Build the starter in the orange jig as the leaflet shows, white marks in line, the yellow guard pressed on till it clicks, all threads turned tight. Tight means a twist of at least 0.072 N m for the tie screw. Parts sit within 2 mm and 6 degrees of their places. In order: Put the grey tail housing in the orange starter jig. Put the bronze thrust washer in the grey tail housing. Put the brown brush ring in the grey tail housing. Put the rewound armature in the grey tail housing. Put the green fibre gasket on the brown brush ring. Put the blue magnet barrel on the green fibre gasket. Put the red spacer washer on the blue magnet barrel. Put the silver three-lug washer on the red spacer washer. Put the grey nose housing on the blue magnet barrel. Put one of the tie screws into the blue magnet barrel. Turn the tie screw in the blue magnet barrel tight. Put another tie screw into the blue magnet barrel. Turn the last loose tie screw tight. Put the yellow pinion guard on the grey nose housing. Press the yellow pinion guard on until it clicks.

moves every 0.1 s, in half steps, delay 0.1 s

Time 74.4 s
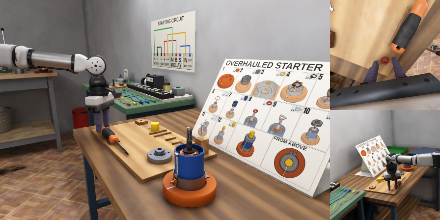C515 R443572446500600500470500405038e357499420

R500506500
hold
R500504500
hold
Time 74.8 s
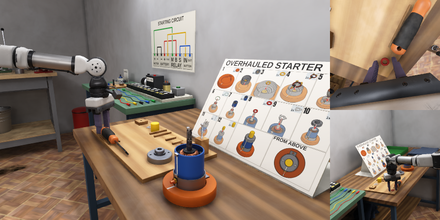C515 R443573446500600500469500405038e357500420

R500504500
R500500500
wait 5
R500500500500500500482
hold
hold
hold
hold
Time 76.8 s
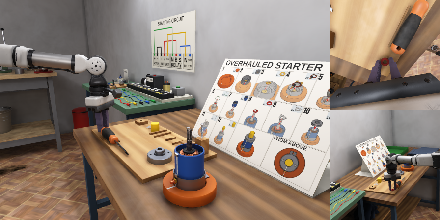C515 R443566445500600500470500405023e357497420

R542436449
R561448423
R574462408
R580470400
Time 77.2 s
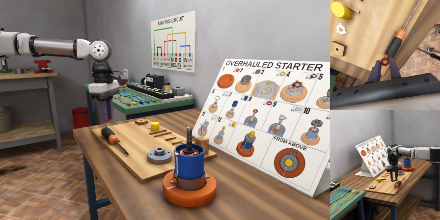C515 R454557432500600501470501405023e364491422

R580472400
R580470400
R580470400
R580470400
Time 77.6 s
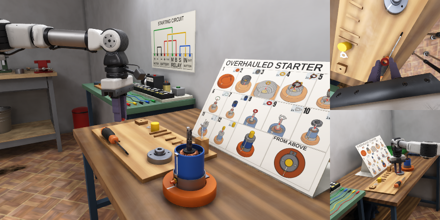C515 R470551412500600501470501405023e381486425

R579472402
R579472402e608486498
R580470400e610488492
R580470400
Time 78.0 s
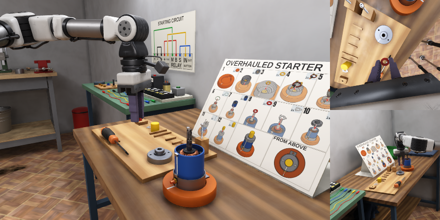C515 R486545392500600501470501405023e402483425

R579470402
R579470402
R579470402
R574476408
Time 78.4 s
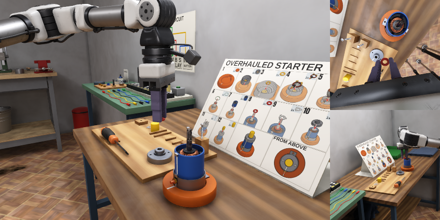C515 R504538370500600501470501405023e425479418

R566482420
R551494438
R535500456
R518504479
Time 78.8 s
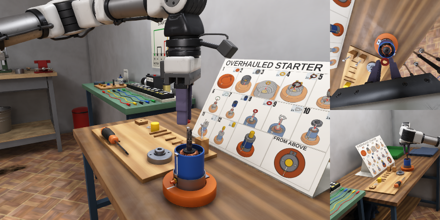C515 R513537359500600501470501405023e439477410

R507502492
hold
hold
R500500500499500502500
hold
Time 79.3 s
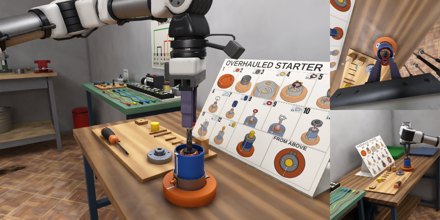C515 R514537358500600501470501405023e440477410

hold
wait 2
R500504500
R498508499
R498510499
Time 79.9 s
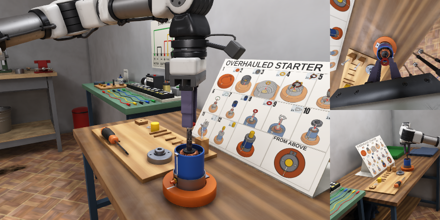C515 R514538357500600500470500405023e440478410

R500508500
R500506500
R500506500
hold
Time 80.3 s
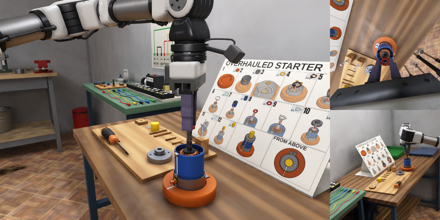C515 R514539357500600500470500405023e440478410

R500506500
R500508500
R500512500
R500512500
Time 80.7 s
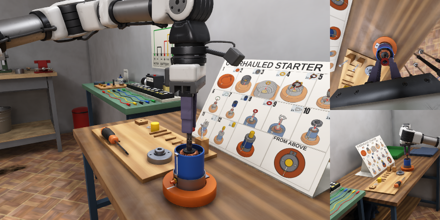C515 R514541357500600500470500405023e441479410

R500512500
R500512500
R500512500
R500512500
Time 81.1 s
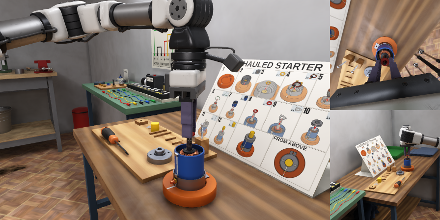C515 R514543357500600500470500405023e441480410

R500512500
R500512500
R500512500
R500512500
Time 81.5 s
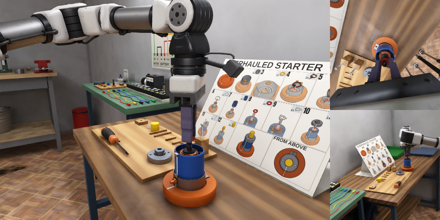C515 R514546357500600500470500405023e441481410

R500512500
R500512500
R500512500
R500512500
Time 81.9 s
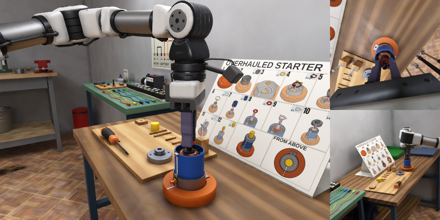C515 R514548357500600500470500405023e441483411

R500512500
R500508500
R500506500
R500504500
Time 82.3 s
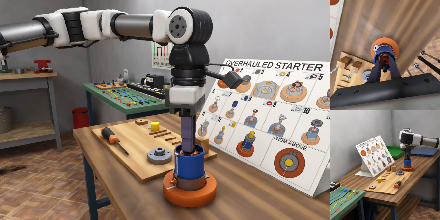C515 R514550357500600500470500405023e441483411

hold
R500502500
hold
hold
hold
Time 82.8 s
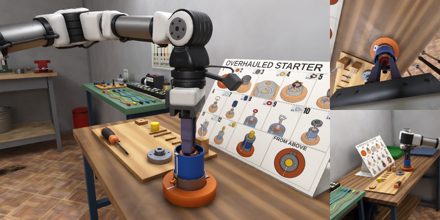C515 R514551357500600500470500405023e441484411

R500500500498500499510
R500500500498500499508
R500500500500500500500
hold
hold
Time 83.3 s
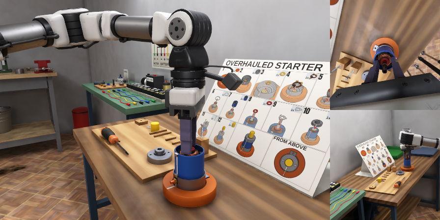C515 R514551357500600500470500405031e441484411

hold
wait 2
R500476500
R499450504500500500515
R493430520500504500500
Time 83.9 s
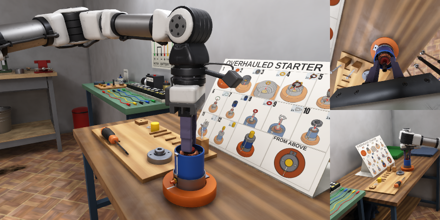C515 R514546358500600500470500405031e441481411

R486430544500512500500
R477460578500520500500
R471496604500526500500
R466524619500528500500
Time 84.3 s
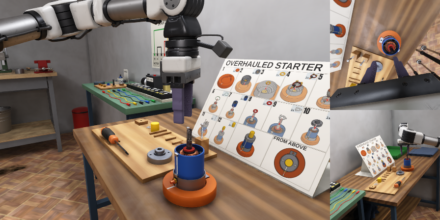C515 R510538371500600500458500409046e431479416

R464532619500530500500
R464534619502530501500
R464534619502530501500
R466534619500530500500
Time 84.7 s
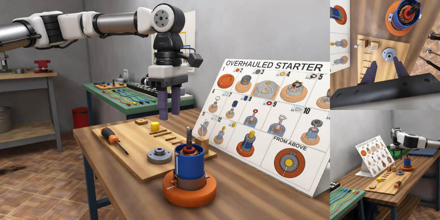C515 R502544395500600500440499420046e416485422

R466534619501530498500
R466532619501530498500
R464532619502530501500
R464532619502530501500
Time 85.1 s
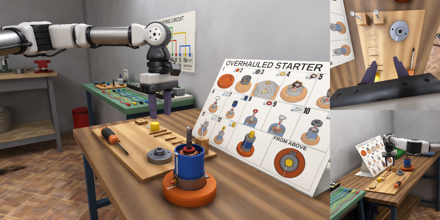C515 R495551419500600499425499434046e405491426

R466534619500530500500
R466532619501530498500
R466532616501528498500
R470534606503526500500
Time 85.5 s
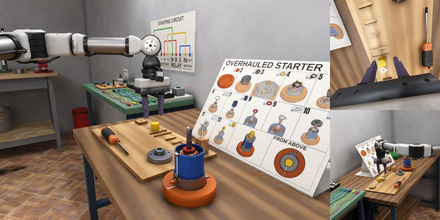C515 R488558443500600499413500450046e400496427

R473536590502522501500
R484540558502516501500
R493540526
R499528504501502498500
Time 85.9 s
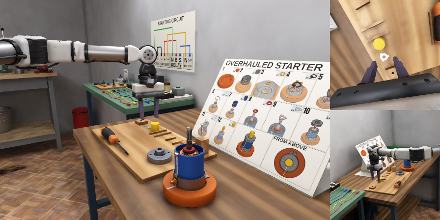C515 R485566456499600499408499461046e400500427

hold
R500500500
hold
hold
hold
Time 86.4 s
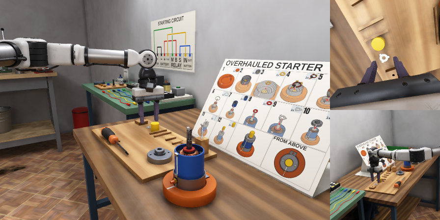C515 R484567456500600500408500460046e399501427

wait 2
R504512498500498500500
R507522498500494500500
R507526498
R503520500
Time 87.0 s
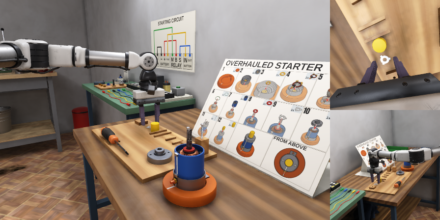C515 R486571456500600500409500458046e400502427

R500512500
hold
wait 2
R500502500
R500506500
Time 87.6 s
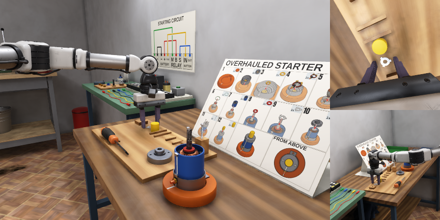C515 R485572456500600500409500458046e400503427

R500510500
R500512500
R500512500
R500514500
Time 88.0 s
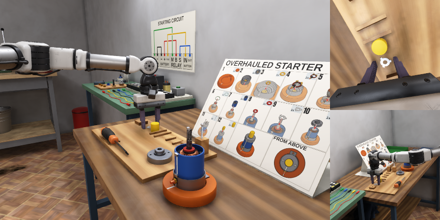C515 R485573456500600500409500458046e401504427

R500512500
hold
R500512500500500500500
hold
R500512500499500502500
hold
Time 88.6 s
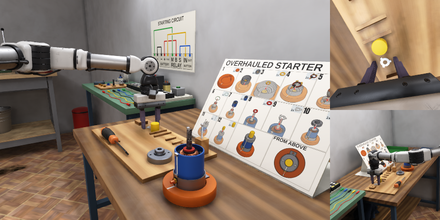C515 R485573456499600500409499458046e401504427

hold
hold
hold
R500510500
hold
hold
R500512500
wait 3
R500504500500500500500
R500504500500500500480
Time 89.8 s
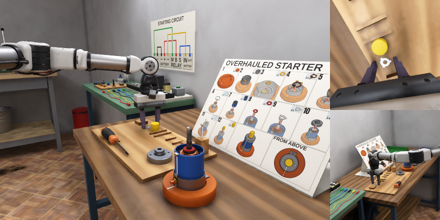C515 R485573456499600500409499458046e401504427

hold
hold
R500506500
hold
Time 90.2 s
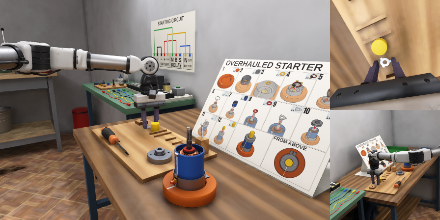C515 R485573456499600500409499458029e401504427

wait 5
R500480500
R500454494
R509430468
R516430435499498502500
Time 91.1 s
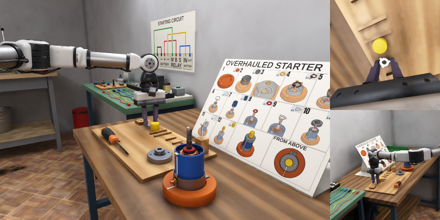C515 R486565454499600500409499458029e400499427

R528442403500496500500
R533458386
R536466375500496500500
R536466373499494502500
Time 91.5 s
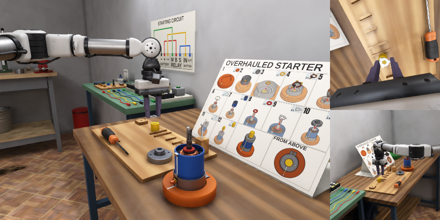C515 R491556435499600501410500456029e402493426

R536466373
R535466374497496500500
R535468374498496499500
R535468374498494499500
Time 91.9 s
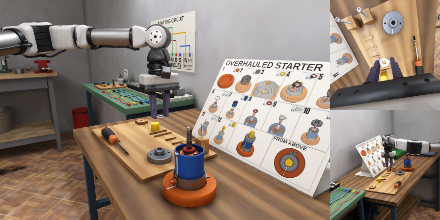C515 R498549410499600500412499453029e411488424

R536466375500494500500
R536466375
R536468375500496500500
R535468377498496499500
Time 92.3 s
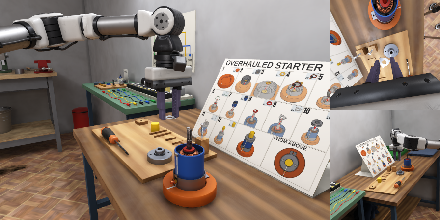C515 R506542381499600501414500449029e425483419

R533472386498496499500
R529478396498496499500
R524490420500496500500
R517498443
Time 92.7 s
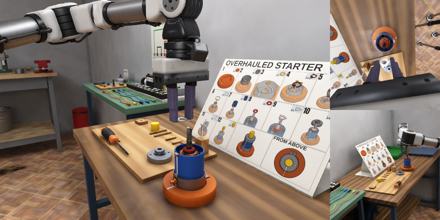C515 R512537362500600500415500447029e438479412

R509502471
R502502489
hold
hold
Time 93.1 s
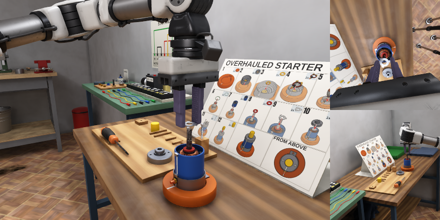C515 R513537357500600501415500447029e441479410

hold
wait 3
R502502501
R500506503
R500508503
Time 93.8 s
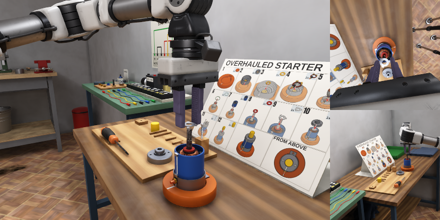C515 R513538357500600501415500447029e441479410

R502510501
R500508500
R500506500
R500504500
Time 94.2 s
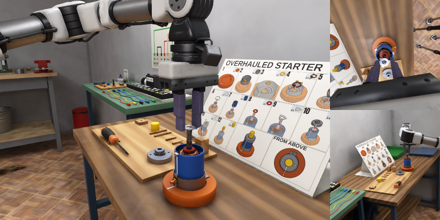C515 R513539357500600501415500447029e441480410

R500504500
R500506500
R500508500
R500510500
